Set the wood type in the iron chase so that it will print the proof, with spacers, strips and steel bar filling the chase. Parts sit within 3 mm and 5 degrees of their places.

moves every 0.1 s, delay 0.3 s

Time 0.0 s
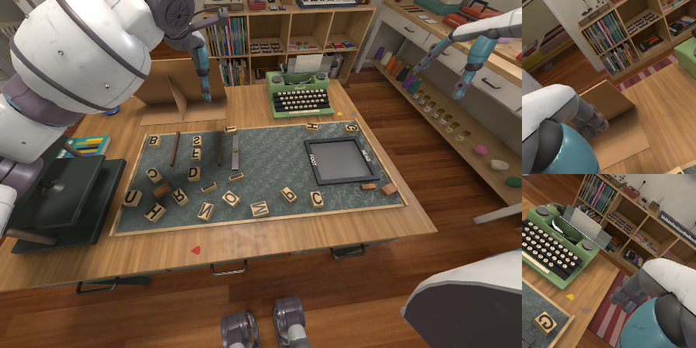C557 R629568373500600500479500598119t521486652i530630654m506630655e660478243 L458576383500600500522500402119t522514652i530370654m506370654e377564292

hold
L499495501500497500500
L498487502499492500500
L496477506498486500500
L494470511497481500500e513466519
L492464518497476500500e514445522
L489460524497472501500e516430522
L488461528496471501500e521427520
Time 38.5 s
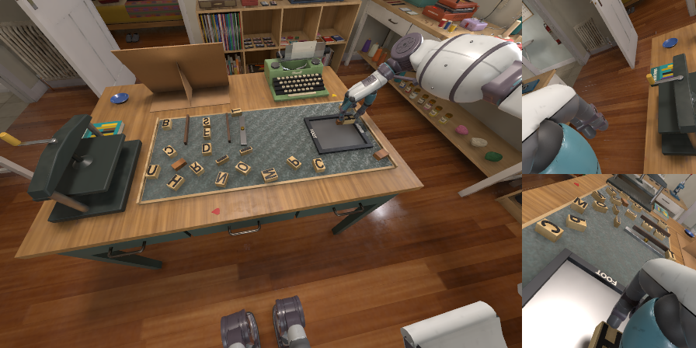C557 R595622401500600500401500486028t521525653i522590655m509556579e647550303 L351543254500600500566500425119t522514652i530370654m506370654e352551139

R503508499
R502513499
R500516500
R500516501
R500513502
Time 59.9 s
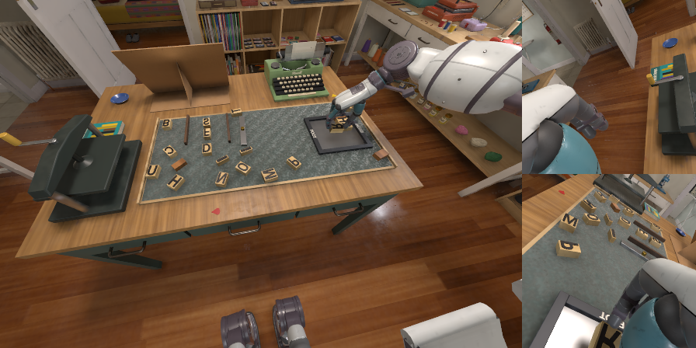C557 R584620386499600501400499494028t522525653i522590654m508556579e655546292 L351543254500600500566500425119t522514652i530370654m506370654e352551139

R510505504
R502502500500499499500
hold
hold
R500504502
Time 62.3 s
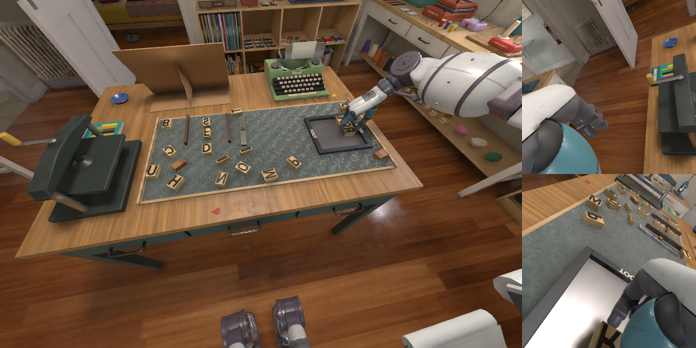C557 R597631392500600500401500485032t522522653i522593654m508556579e651551296 L351543254500600500566500425119t522514652i530370654m506370654e352551139

R500498500t500499500m500499502
R500494500i500501500m500499507
R500488500m500500507e502492499
R500483500m500500508
R495481498500501500500m500500507
R485484493500503500500
R472488487500506500500m500500503
R461491482500508500500
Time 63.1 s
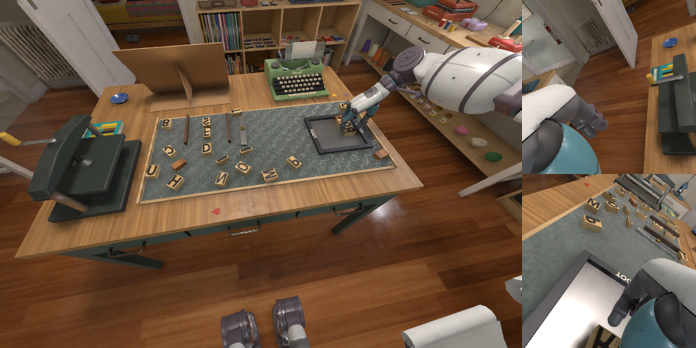C557 R597625392500600500401500486033t521521653i522594654m508554589e653548296 L351543254500600500566500425119t522514652i530370654m506370654e352551139

R450494477500510500500m500500501
R441496473500511501500e505496493
R437498471500513501500e503495496
R435498471500513501500e501496499
R435499470500513501500e498501503
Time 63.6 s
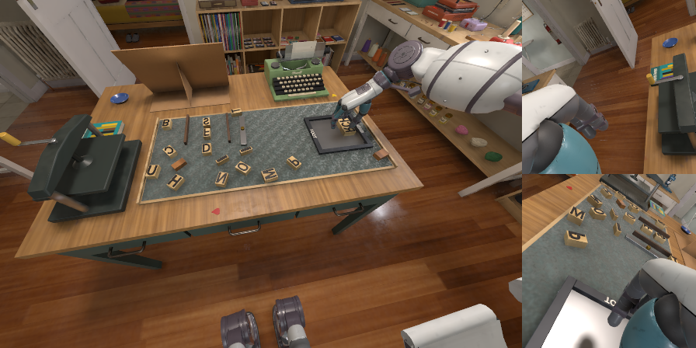C557 R579621384501600500400501499033t521521653i522595654m508554592e656547291 L351543254500600500566500425119t522514652i530370654m506370654e352551139

R434499470500513501500e495500508
R435500470500513501500
R435500471500513501500
R434501471500513501500
R434502471501512501500e478507527
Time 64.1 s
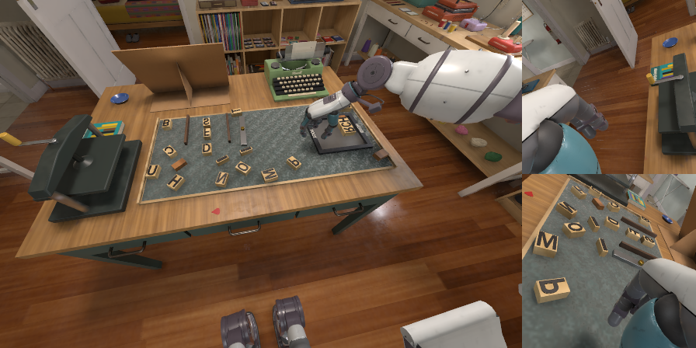C557 R546620369501600500402501522033t521521653i522595654m508554592e654546294 L351543254500600500566500425119t522514652i530370654m506370654e352551139

R435502470501512501500
R435502470501513501500
R438502472500513501500
R443503475501511501500e460519532
R453505480501509500500e463516528
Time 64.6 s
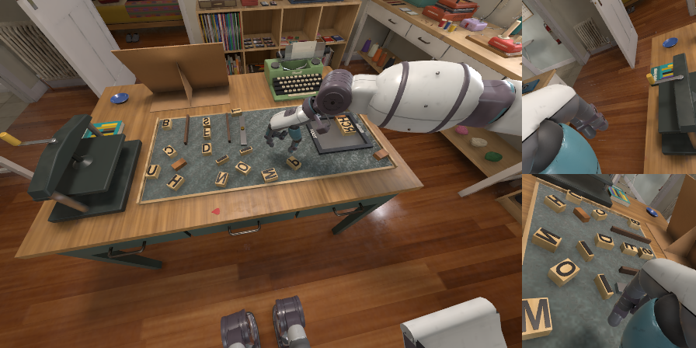C557 R513621355501600500410501543033t521521653i522595654m508554592e641551309 L351543254500600500566500425119t522514652i530370654m506370654e352551139

R464508484501507500500
R478508490
R490504495500502501500
R498501499
hold
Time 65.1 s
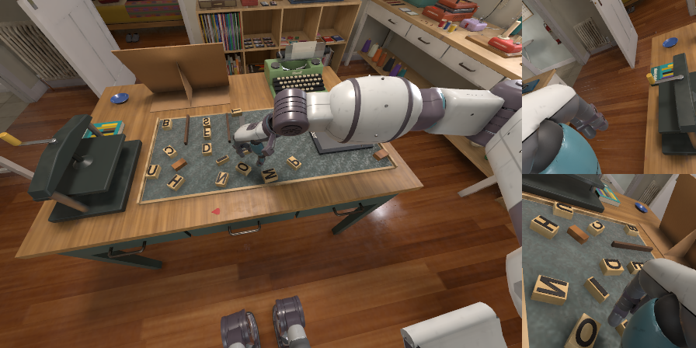C557 R489623345500600500418500557033t522521653i522595654m508554592e625560321 L351543254500600500566500425119t522514652i530370654m506370654e352551139

hold
R495506500t500498500i500502500
R490511499500499500500t500496500i500504500
R491515499
R496514500
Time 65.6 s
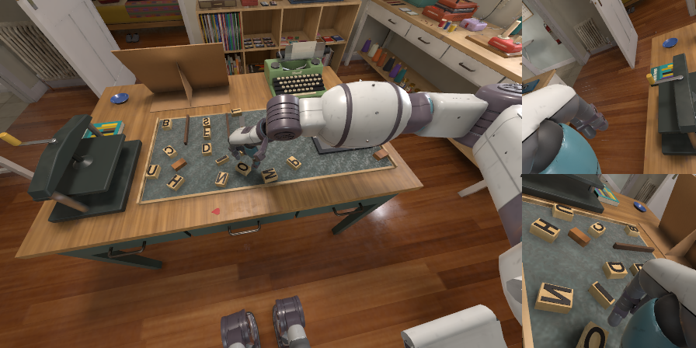C557 R487624344500600500419500558033t521521653i522595654m508554592e624561322 L351543254500600500566500425119t522514652i530370654m506370654e352551139

R500513500
R501511499
hold
R500503500
hold
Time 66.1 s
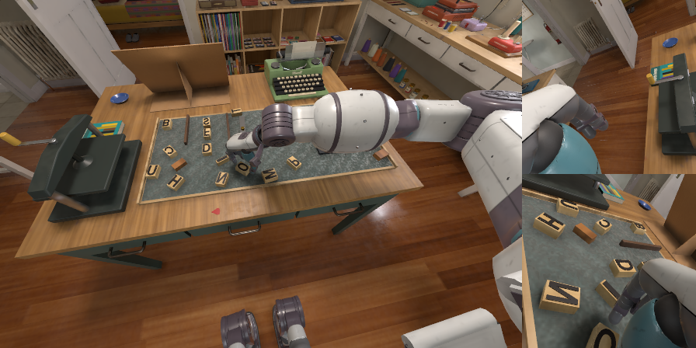C557 R485631344500600500418500557038t521518653i522598654m508554593e621565322 L351543254500600500566500425119t522514652i530370654m506370654e352551139

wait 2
Rt500504500i500497500
Rt500506500i500495500
hold
Rt500504500i500495500
Rt500503500i500496500
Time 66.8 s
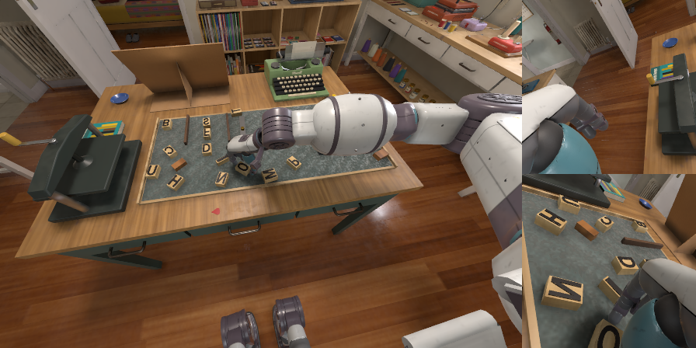C557 R485632344500600500418500557036t521519653i522597654m508554593e621565322 L351543254500600500566500425119t522514652i530370654m506370654e352551139

Ri500496500
Rt500499500i500499500
Rt500503500i500495500m500500499
Rt501508499i501491499m500499496
Rt501511498i501489498
R500498500m500500496
R500495500t501513498i502488498m500500496
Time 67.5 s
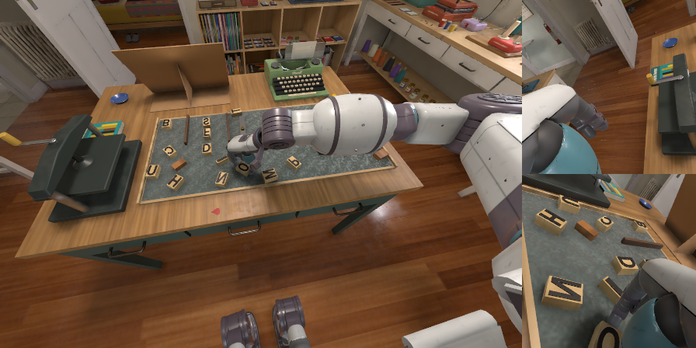C557 R485632344500600500418500557029t521524653i522591655m508554592e621565322 L351543254500600500566500425119t522514652i530370654m506370654e352551139

R500488500m500500496e499490503
R500480500m500500496
R505476502500499500500
R515479505500497500500i501488498m500500496
R529484510500495499500
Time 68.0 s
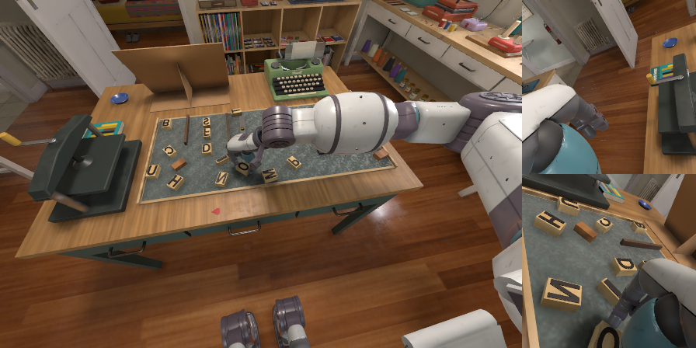C557 R485629344500600500418500557026t521525653i522590655m509554585e622562322 L351543254500600500566500425119t522514652i530370654m506370654e352551139

R542488515500492500500
R553491519500490500500m500501498e543476469
R562495522499488500500e546476463
R566497523499487500500e542479461
R568498524499487500500t501512498m500501499e536484462
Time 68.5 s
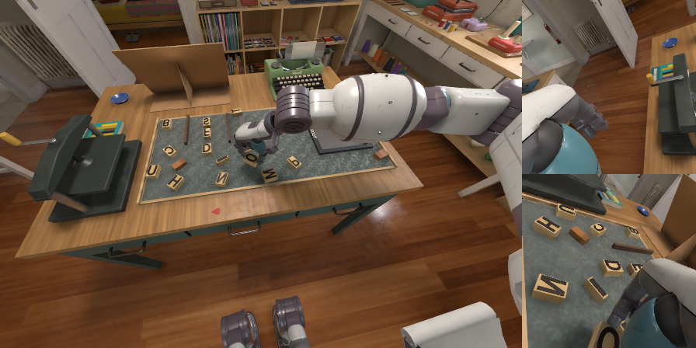C557 R498620348500600501413500550026t521525653i522590655m509554581e636553314 L351543254500600500566500425119t522514652i530370654m506370654e352551139

R568499525499487500500e532486464
R568500525499487500500
R568500525500487500500
R568500524500487500500
R568501524499487499500
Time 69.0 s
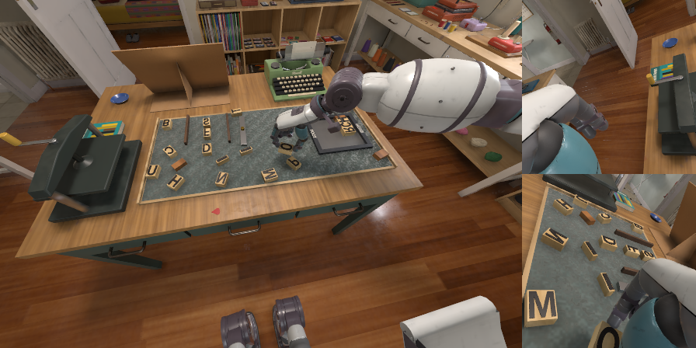C557 R535619361500600500404500527027t521525653i522590655m509556579e654545295 L351543254500600500566500425119t522514652i530370654m506370654e352551139

R568502524499487499500e507496489
R568502525499487499500e504495494
R568503525500487499500
R565503524500488499500
R559505521499489499500
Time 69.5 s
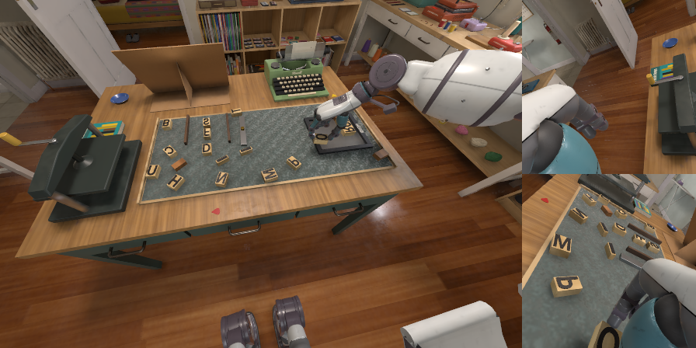C557 R566619371499600501400499507027t521525653i522590654m509556579e659543286 L351543254500600500566500425119t522514652i530370654m506370654e352551139

R549506517499491499500
R536508513499493499500
R523508508500495498500
R510505504
hold
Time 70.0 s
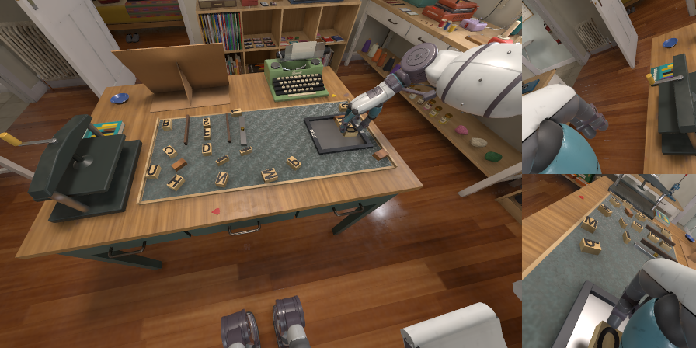C557 R595621381499600500401499488027t521525653i522590654m509556579e659545287 L351543254500600500566500425119t522514652i530370654m506370654e352551139

R500500500
hold
hold
hold
R499504501
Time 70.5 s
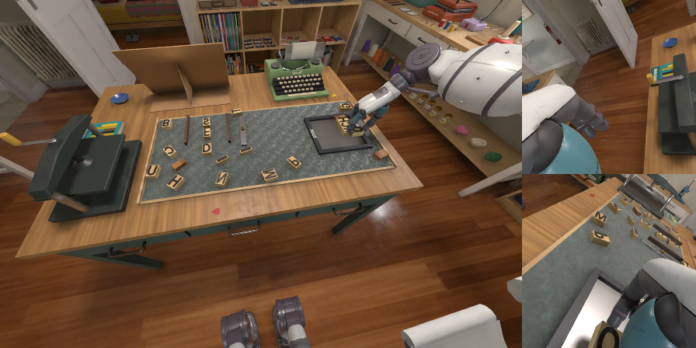C557 R599622382500600500401500485027t521525653i522590654m509556579e658546288 L351543254500600500566500425119t522514652i530370654m506370654e352551139

R498509501
R499514501
R500516501e498501503
R500516501
R499513502
R500509502
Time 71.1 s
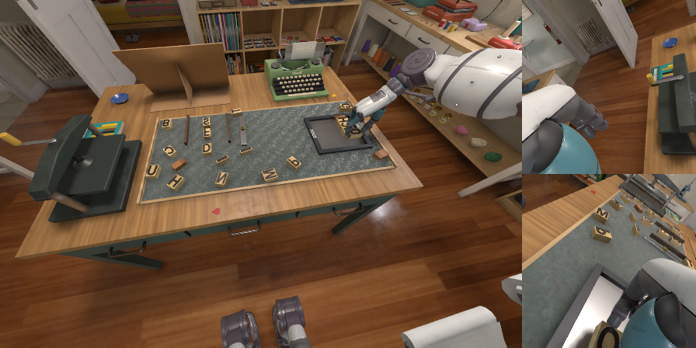C557 R599627383500600500401500485027t521525653i522590654m509556579e657547289 L351543254500600500566500425119t522514652i530370654m506370654e352551139

R500505502
hold
R499501501
hold
R500501500
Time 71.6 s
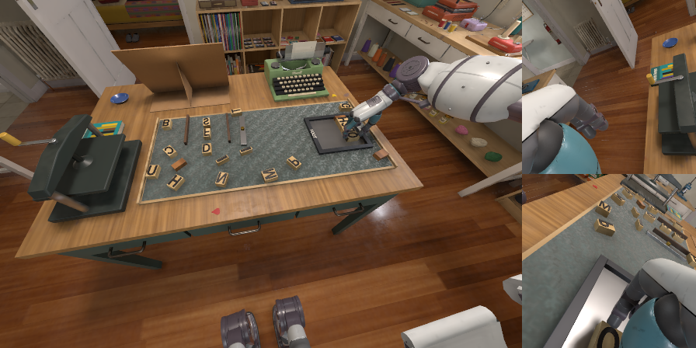C557 R599631384500600500401500485027t521525653i522590654m509556579e656548290 L351543254500600500566500425119t522514652i530370654m506370654e352551139

hold
Rt500506499i501494499
Rt501500500i500499500
Rt500499500i500501500
hold
Rt500499500i500501500
Rt500499500i500501500
Rt500497500i500502500
Rt500498500
Rm500499502
Ri500501500m500499507
R500497500m500498509
R500493500m500499509
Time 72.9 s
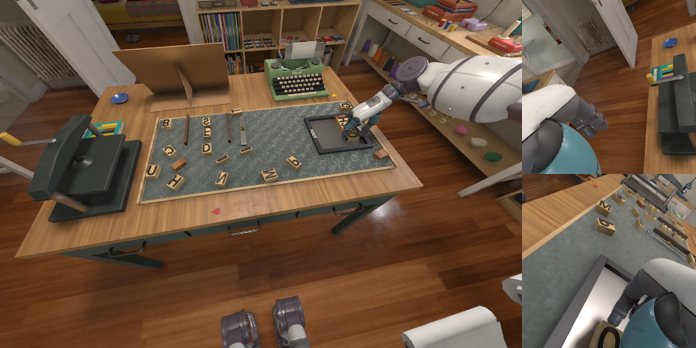C557 R599631384500600500401500485033t521521653i522594655m509555579e656548290 L351543254500600500566500425119t522514652i530370654m506370654e352551139

R500488500m500500507
R500483500
R495481497499502500500m500501503
R487483493499506500500
R475487486500512500500
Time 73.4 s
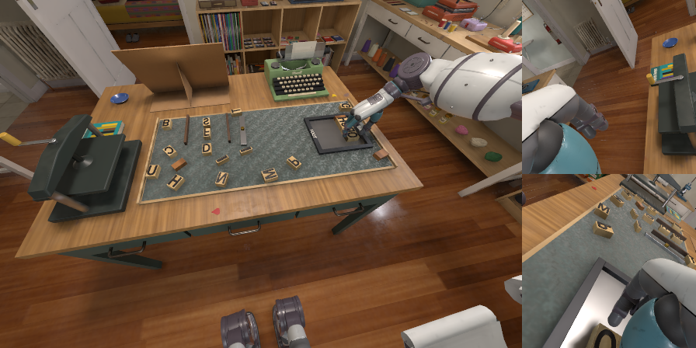C557 R599627384500600500401500485033t521521653i522595655m509554591e657547289 L351543254500600500566500425119t522514652i530370654m506370654e352551139

R465490480500517500500
R455493473500521501500
R448496469500524501500e513491477
R446499468501526501500e510492481
R447499470501525501500e507494487
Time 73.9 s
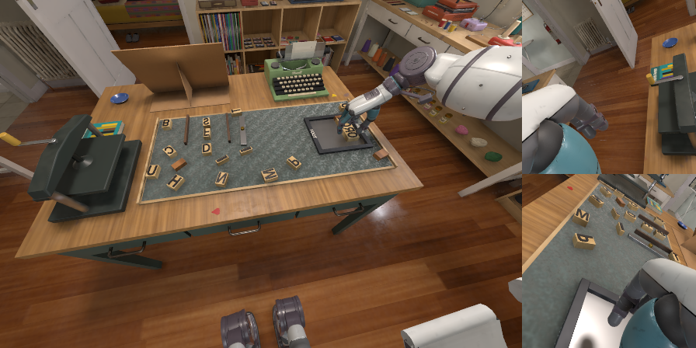C557 R585621376501600500400501508033t521521653i522595655m509554593e661544282 L351543254500600500566500425119t522514652i530370654m506370654e352551139

R451500471501523501500e504498492
R453500473501521502500e501500498
R455501474500521502500e498501504
R457502475500520501500
R457503475500520500500
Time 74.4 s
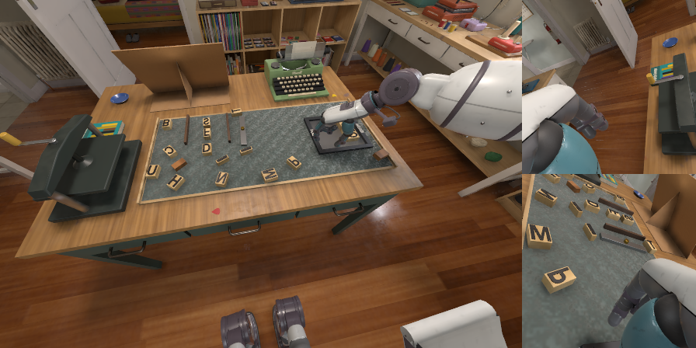C557 R559620362501600500412501548033t521521653i522595655m509554593e664542277 L351543254500600500566500425119t522514652i530370654m506370654e352551139

R460506477501519500500
R467508482501515501500
R478509487501510501500
R489506494500505500500
R497502498500502500500
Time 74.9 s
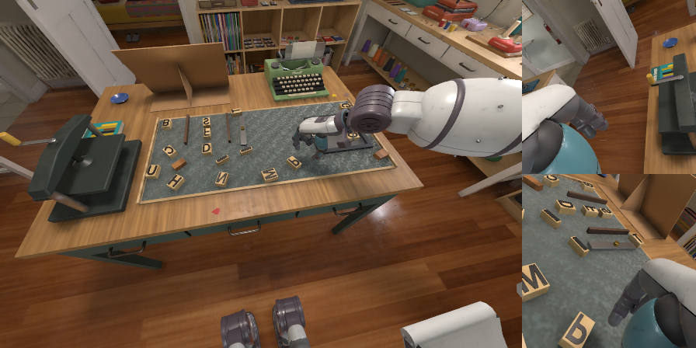C557 R539622350500600500433500574033t521521653i522595655m509554593e660545285 L351543254500600500566500425119t522514652i530370654m506370654e352551139

hold
hold
R494506501t500499500i500501500
R490512502t500497500i500503500
R491515502
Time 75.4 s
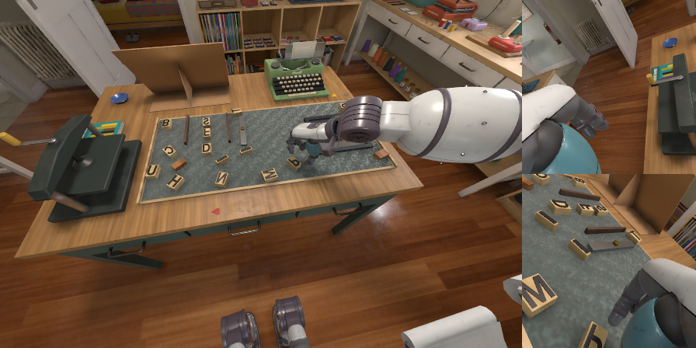C557 R536624349500600500436500577033t521521653i522595655m509554593e658547287 L351543254500600500566500425119t522514652i530370654m506370654e352551139

R497515501
R500513500
R500511499
hold
R500503500
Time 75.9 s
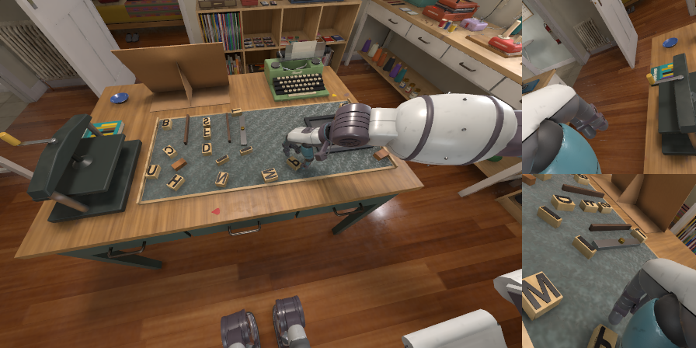C557 R533630350500600500436500577037t521519653i522598655m509554593e656551290 L351543254500600500566500425119t522514652i530370654m506370654e352551139

hold
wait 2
Rt500504500i500497500
Rt500506500i500495500
hold
Rt500504500i500495500
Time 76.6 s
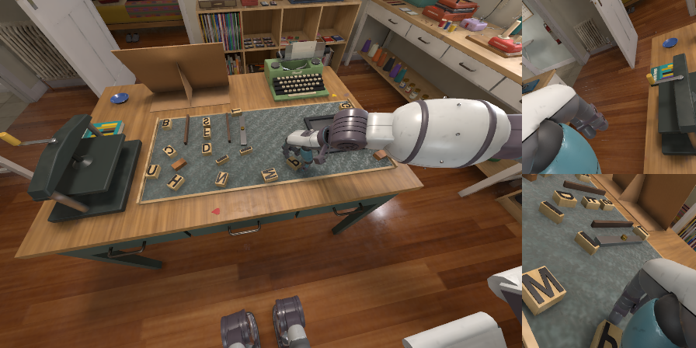C557 R533632349500600500436500577036t521519653i522597655m509554593e656551290 L351543254500600500566500425119t522514652i530370654m506370654e352551139

Rt500503500i500495500
Rt500498500i500499500
Rt500502500i500497500m500500499
Rt501507499i501492499m500500496
Rt501511498i501489498
Rm500500496
R500498500t501512498i502488498m500500496
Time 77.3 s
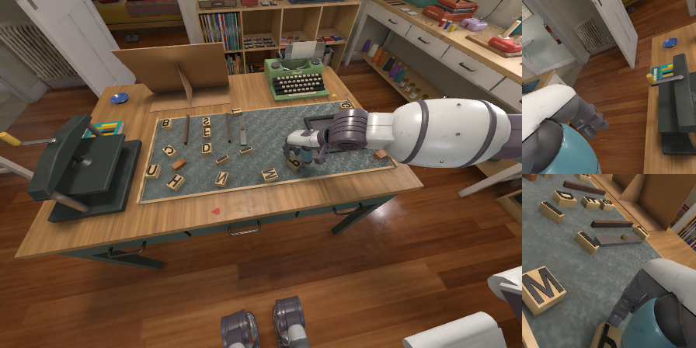C557 R533632349500600500436500577028t521524653i522591655m509554591e656551290 L351543254500600500566500425119t522514652i530370654m506370654e352551139

R500495500m500500496
R500488500m500500496
R500480500m500500496
R505476502500497500500
R514478505500493500500m500500496e509484488
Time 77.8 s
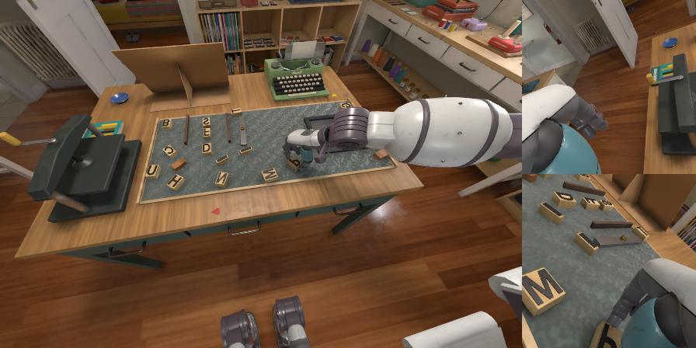C557 R533630349500600500436500577027t521525653i522590655m509555585e656551290 L351543254500600500566500425119t522514652i530370654m506370654e352551139

R526483510500489500500e512483481
R538488515499484500500e517482474
R546492518499480500500m500501498
R547495519500479501500
R546497519500480501500
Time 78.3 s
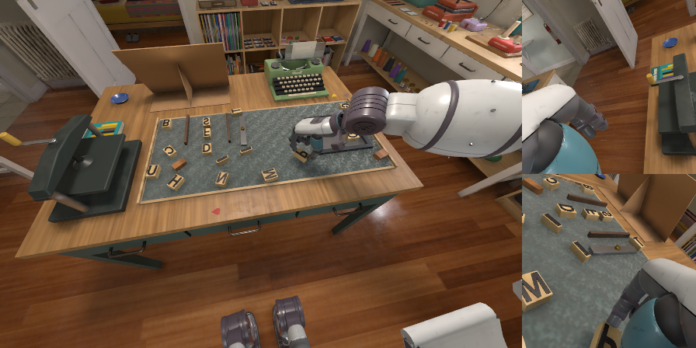C557 R543621353501600500425500567027t521525653i522590655m509555580e661544282 L351543254500600500566500425119t522514652i530370654m506370654e352551139

R548500519499479500500
R550500520499478500500
R553501521500476500500
R558501523500475499500
R559503523499474499500
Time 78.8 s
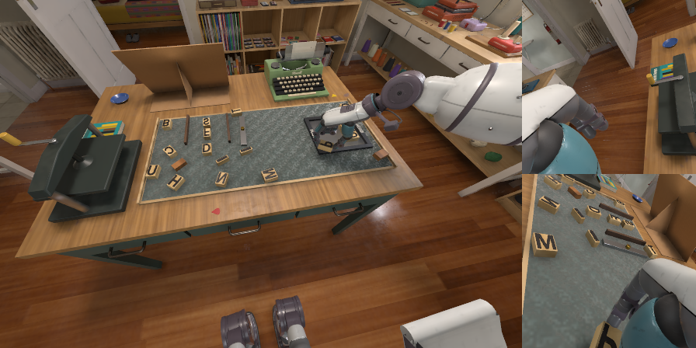C557 R567619362500600500406500535028t521525653i522590655m509556578e666541274 L351543254500600500566500425119t522514652i530370654m506370654e352551139

R555504522499476499500e492503517
R545507518499480499500e491501519
R535509514499485499500e492502516
R522509509499490499500e493505513
R511506504499495498500
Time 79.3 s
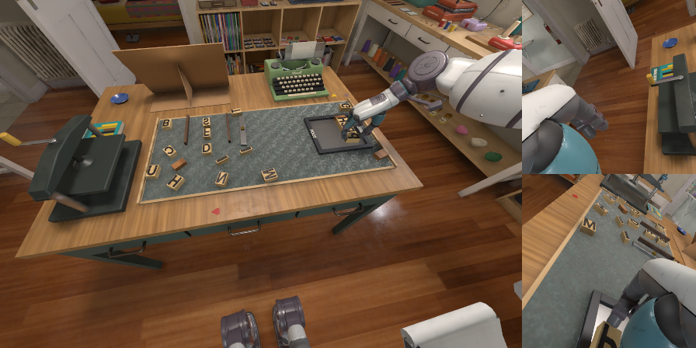C557 R594620372499600501400499494028t521525653i522590655m509556578e663541278 L351543254500600500566500425119t522514652i530370654m506370654e352551139

hold
R500501499
hold
hold
hold
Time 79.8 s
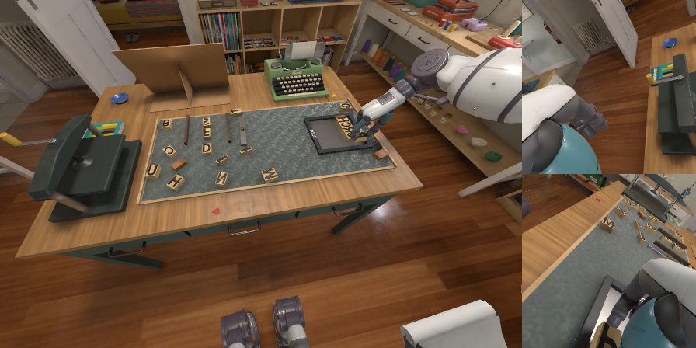C557 R600623375500600500401500485028t521525653i522590655m509556578e662543281 L351543254500600500566500425119t522514652i530370654m506370654e352551139

R500504499505501501500
R500508497511502502500
R501510495512502502500
R501510496511501502500
R500508501
R499506505
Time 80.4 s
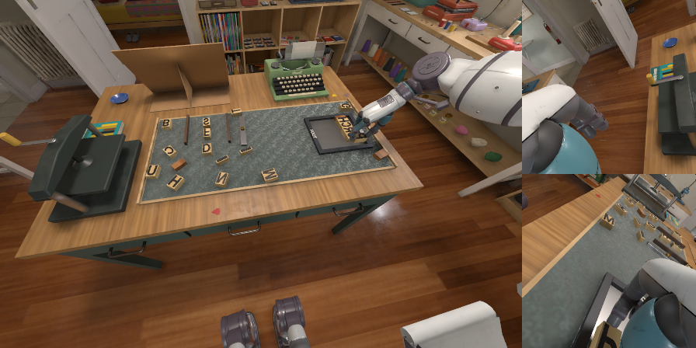C557 R600625374499600509401500487028t521525653i522590655m509556578e665542276 L351543254500600500566500425119t522514652i530370654m506370654e352551139

R499505505
R499507502
R500507501495500499500
R499507503490500498500
R499507504488500498500
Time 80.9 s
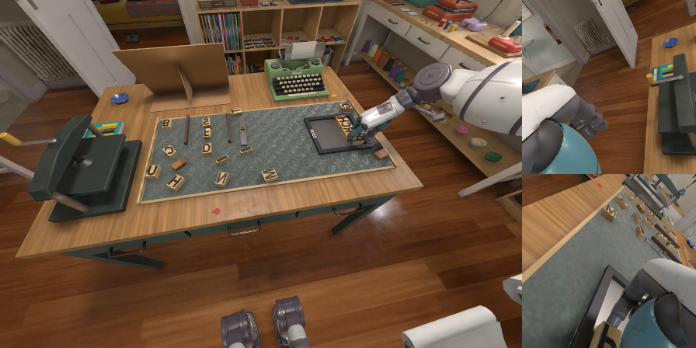C557 R600628375498599516401500487028t521525653i523590655m509556578e665542275 L351543254500600500566500425119t522514652i530370654m506370654e352551139

R499506504490500498500
R500503502494500499500
hold
hold
hold
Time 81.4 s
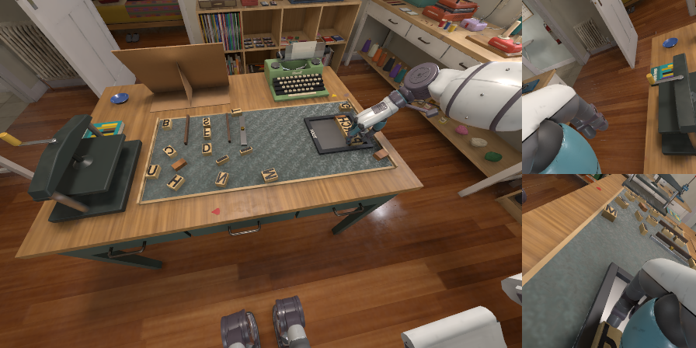C557 R600632376500600501401500487028t521525653i523590655m509556578e661545283 L351543254500600500566500425119t522514652i530370654m506370654e352551139

hold
Rt501506499i500494499
Rt499500500i500499500
Rt500499500i500501500
hold
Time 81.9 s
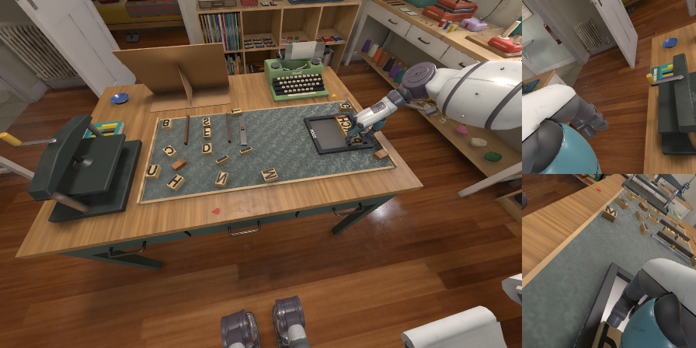C557 R600632376500600500401500487028t521525653i522590655m509556578e660546284 L351543254500600500566500425119t522514652i530370654m506370654e352551139

Rt500499500i500501500
Rt500499500i500501500
Rt500498500i500502500
hold
Ri500502500m500499502
Rm500499507
R500498500m500501508
R500494500i499501500m500500507
R500488500m500500507
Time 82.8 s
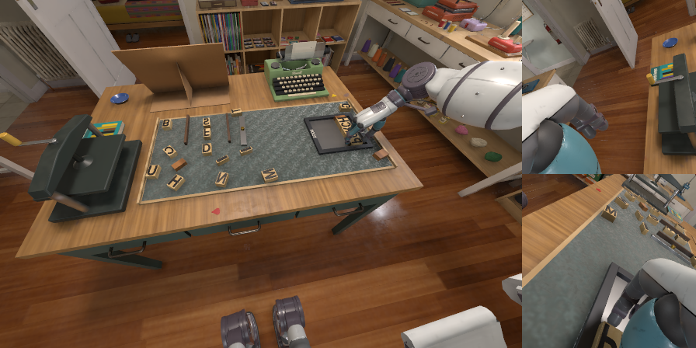C557 R600632376500600500401500487033t521521653i522594655m509555579e660546284 L351543254500600500566500425119t522514652i530370654m506370654e352551139

R500483500m500499506
R500484500
R500491500m500500502
hold
Rm500500501
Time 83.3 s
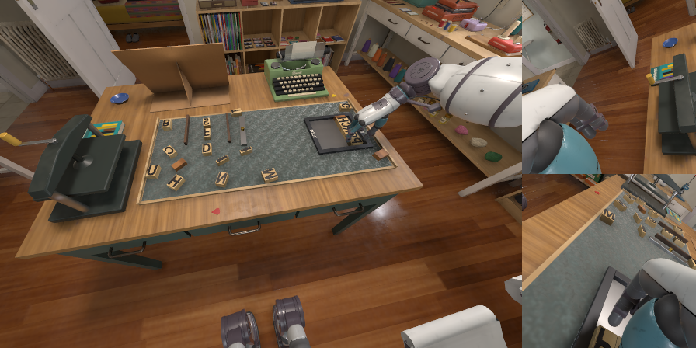C557 R600626376500600500401500487033t521521653i521595655m509554592e661544282 L351543254500600500566500425119t522514652i530370654m506370654e352551139

hold
R499499500t500501500i500498500
R489496501t500505500i500495500
R477494503t500508500i501491500e495497510
R461494506t500511500i501490500
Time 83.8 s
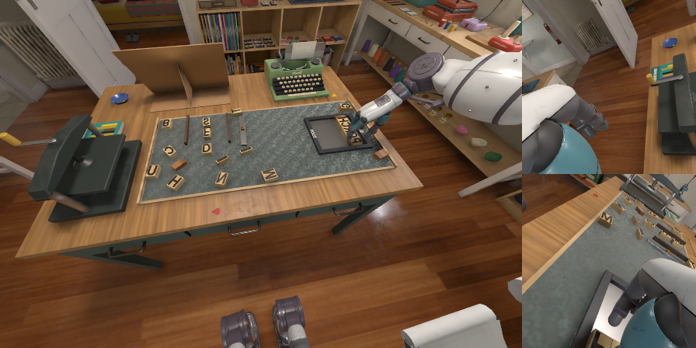C557 R600625376500600500401500487033t521521653i521595655m509554593e661544282 L351543254500600500566500425119t522514652i530370654m506370654e352551139

R449495509t500510500i501489500
R438497509t500509500i501495500
R432498510500499500500t500502500i501495500
R428497510t500502500i500497500e473505536
R427498510t500499500i500499500e470504537
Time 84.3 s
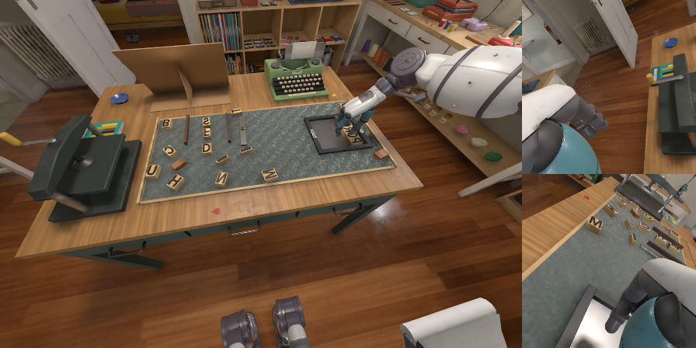C557 R579623379500600500401500487013t521534653i523582655m509554593e656545291 L351543254500600500566500425119t522514652i530370654m506370654e352551139

R428498511t500503499i500497499m500500499e467504538
R428499511t500500501i500499500m499500500e465507536
R428499511t500499500i500501500m499500500e461506537
R428498511t500503499i500497499m500500499e458505536
R428500510t500502500i500500501m501500500e456503535
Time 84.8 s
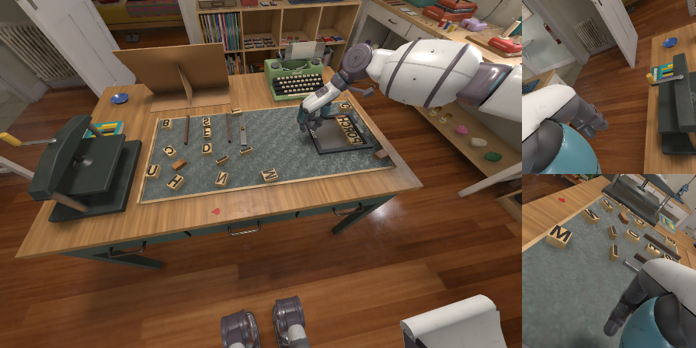C557 R543622385501600499401500486009t521536653i523578654m509554592e640548310 L351543254500600500566500425119t522514652i530370654m506370654e352551139

R427499510t500502500i500499500e452503534
R428500511501499500500t501505499i501495499m500500498e449504532
R428500511t500500501i500501500m500500501e446504530
R428500511t500499501i500502501e443504528
R427501511e441503525
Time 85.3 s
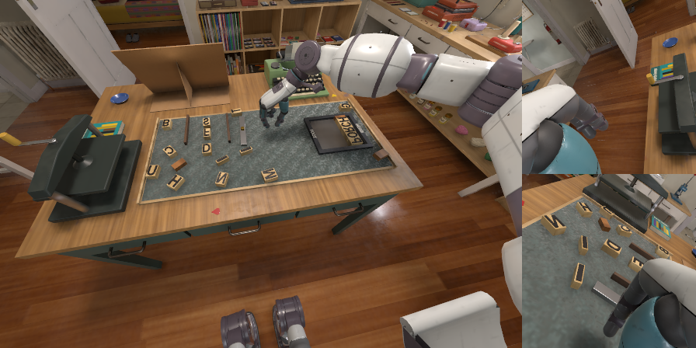C557 R506622391501600499401500486006t522539653i524576654m509554592e616550329 L351543254500600500566500425119t522514652i530370654m506370654e352551139

R428501511e440503521
R428501511e437503518
R428501511e433503515
R427502511e430503511
R428503511e428504507
